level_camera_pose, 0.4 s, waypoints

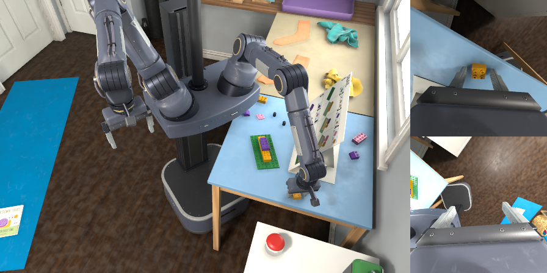R -238 704 620, 0 100 0, -86 0 -50, 110. L 335 1105 647, -2 98 17, -100 0 -9, 56. Base. Camera 1886, -2 75 66, 100 3 0
R441676405500600500414500450110 L584776412498598517400500491056 B500500500

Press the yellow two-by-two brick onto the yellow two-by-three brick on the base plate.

L584776412498598517400500491003
